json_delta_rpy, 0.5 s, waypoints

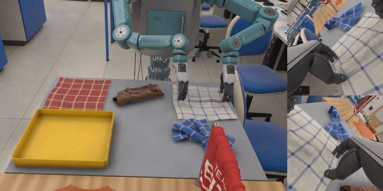R 552 61 40, 1 0 -100, 100 0 1, 51, tips 15 14 124, 21 80 126, 4 80 125. L 550 251 41, 1 0 -100, -100 0 -1, 52, tips 15 -14 125, 21 -80 125, 4 -80 126. Base. Camera 1530 -127 685, -83 2 -56, -1 100 5

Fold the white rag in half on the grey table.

{"right": {"position": {"x": 3.2, "y": 0.4, "z": -24.7}, "rotation": {"roll": 0.0, "pitch": -0.1, "yaw": 0.0}, "thumb": {"thumb_x": 0.1, "thumb_y": 0.0, "thumb_z": 0.0}, "index": {"index_x": -0.1, "index_y": 0.2, "index_z": 0.0}, "middle": {"middle_x": 0.0, "middle_y": 0.5, "middle_z": -0.1}}, "left": {"position": {"x": 2.4, "y": 0.4, "z": -24.6}, "grip": 0.55, "thumb": {"thumb_x": 0.1, "thumb_y": 0.6, "thumb_z": 0.0}, "index": {"index_x": -0.2, "index_y": -0.5, "index_z": 0.0}, "middle": {"middle_x": 0.0, "middle_y": 0.1, "middle_z": -0.2}}, "base": {"forward": 0.1, "left": 0.0, "turn_left": 0.0}}
